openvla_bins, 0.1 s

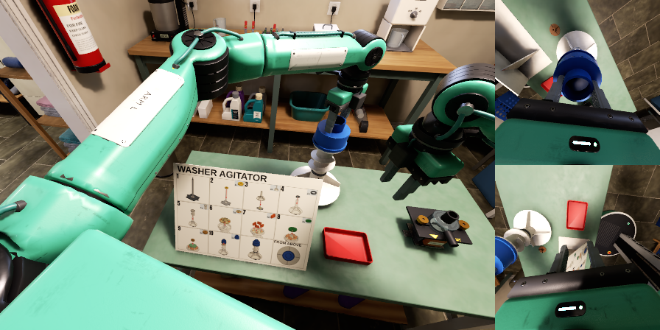R 312 44 451, 0 68 73, 12 72 -68, 38. L 266 -122 639, 1 68 73, 80 -45 41, 52. Base. Camera 702, 0 -69 -73

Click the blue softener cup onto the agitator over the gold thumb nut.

128 128 128 128 128 128 88 127 117 117 129 127 129 97 128 128 128
